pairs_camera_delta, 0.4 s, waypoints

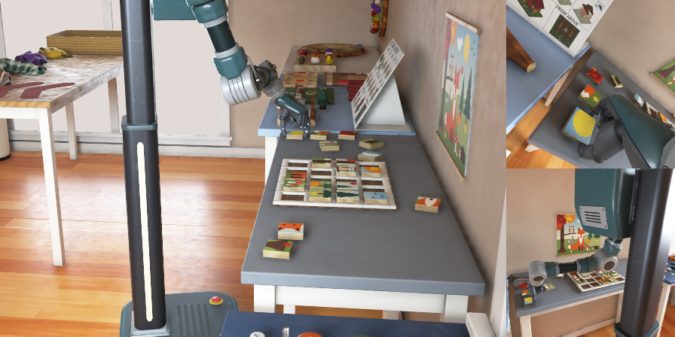R 138 -116 2203, -1 95 31, 99 6 -14, 33, tips 15 13 124, 15 79 126, 6 43 74, -10 40 65, -21 39 59. Base. Camera 589, 0 -95 -31

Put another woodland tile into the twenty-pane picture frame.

position x=+0 y=-19 z=-8 rotation rx=-0.4 ry=+0.1 rz=+0.1 grip=-15 thumb thumb_x=+0 thumb_y=+11 thumb_z=-1 index index_x=+1 index_y=-11 index_z=-1 middle middle_x=+0 middle_y=+0 middle_z=-5 ring ring_x=+0 ring_y=+0 ring_z=-4 little little_x=+1 little_y=+1 little_z=-5 | base forward=+0 left=-1 turn_left=+0.0
